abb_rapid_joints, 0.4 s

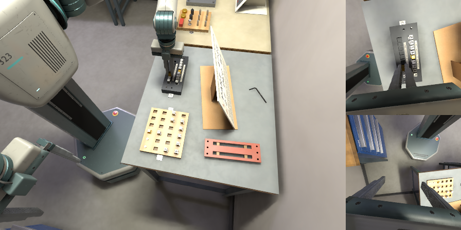R joints 101 57 -76 138 -69 101 -97, 393 -260 1074, 0 0 -100, 0 100 0, 128. L joints 83 70 -98 138 78 -82 -6, 400 332 864, 0 0 -100, 97 26 0, 11. Torso joints 687. Base. Camera 701 -162 1540, -24 38 -89, 89 44 -5
T_ROB_R: MoveAbsJ [101.4,57.5,-76.5,137.9,-68.5,100.6,-96.8], vmax, fine, tool0;
T_ROB_R: g_MoveTo 128.0;
T_ROB_L: MoveAbsJ [83.4,69.8,-98.1,137.6,77.7,-82.0,-6.3], vmax, fine, tool0;
T_ROB_L: g_MoveTo 10.9;
Set_torso [686.9];
Set_base [0.0,0.0,0.0];

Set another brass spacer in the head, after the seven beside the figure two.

T_ROB_L: MoveAbsJ [82.9,69.5,-98.3,137.4,77.1,-81.7,-6.0], vmax, fine, tool0;
T_ROB_L: g_MoveTo 7.0;
